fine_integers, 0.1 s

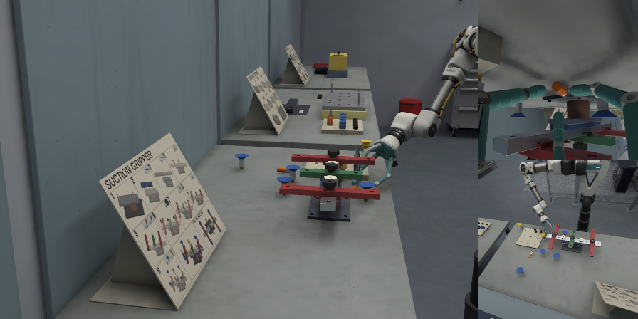R 384 -282 31, 54 66 -52, -50 75 43, 38, tips 0 -26 200, 22 13 199, -22 13 199. Base. Camera 455 1519 603, 17 -95 -27, -98 -18 0
38363,-28209,3125,-3901,21970,8156,3805,0,-2550,19964,2178,1291,19949,-2183,1308,19929,0,0,0

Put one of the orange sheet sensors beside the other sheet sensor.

39372,-27057,2433,-3926,22001,8085,3797,0,-2539,19964,2178,1299,19944,-2186,1314,19923,9,0,0
